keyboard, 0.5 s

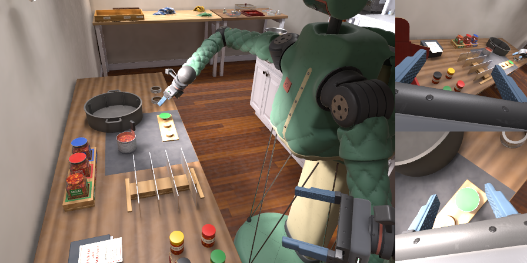R -155 661 1276, -56 79 27, 44 0 90, 76. L 198 424 350, -88 18 44, 42 -14 89, 110. Base. Camera 784, 1 56 83, 100 -2 0

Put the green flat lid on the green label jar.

R> d8 f37 s1
